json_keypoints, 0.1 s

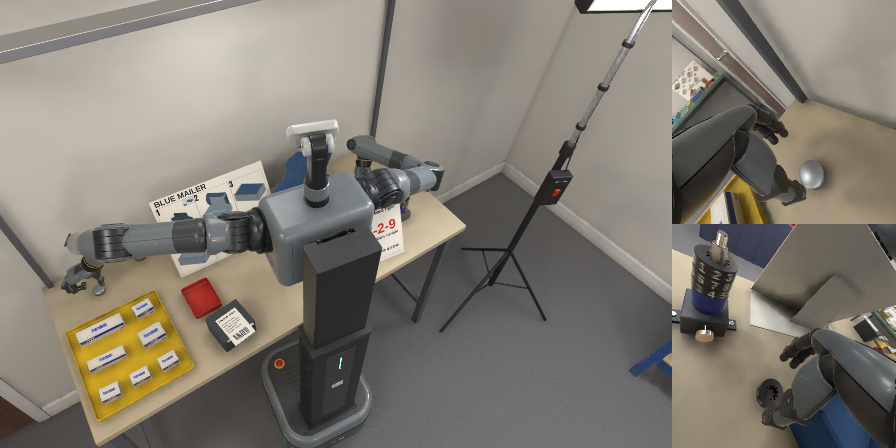R 391 -388 914, 0 -1 -100, -86 50 -1, 71, tips 17 3 124, 28 90 125, 6 91 125, -13 40 66. L 401 683 924, 0 0 -100, -20 -98 0, 71, tips 17 -3 124, 28 -90 125, 6 -90 125, -13 -40 66. Base. Camera -695 363 2290, 56 -32 -76, -44 -89 5
{"right": {"points": [390.3, -386.8, 1034.5, 430.0, -410.6, 914.7, 351.2, -364.6, 914.2], "thumb": [16.9, 2.9, 123.7], "index": [27.5, 90.5, 125.1], "middle": [5.6, 90.7, 125.0], "ring": [-13.1, 40.0, 66.4]}, "left": {"points": [401.6, 682.5, 1043.7, 392.2, 638.5, 923.6, 410.0, 727.3, 923.9], "thumb": [17.1, -3.2, 123.7], "index": [27.5, -90.2, 124.8], "middle": [5.6, -90.5, 124.6], "ring": [-13.1, -40.3, 66.5]}, "base": [0.0, 0.0, 0.000]}

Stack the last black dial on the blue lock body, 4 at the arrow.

{"right": {"points": [390.1, -386.3, 1034.5, 429.9, -410.5, 914.9, 351.4, -364.6, 914.1], "thumb": [16.9, 3.9, 123.7], "index": [27.3, 90.7, 125.0], "middle": [5.6, 90.0, 124.9], "ring": [-13.2, 40.0, 66.1]}, "left": {"points": [401.4, 682.7, 1043.7, 392.0, 638.7, 923.6, 409.8, 727.6, 923.8], "thumb": [17.2, -2.6, 123.4], "index": [27.3, -90.4, 124.3], "middle": [5.6, -90.6, 124.6], "ring": [-13.1, -40.2, 66.6]}, "base": [0.0, -0.1, 0.000]}
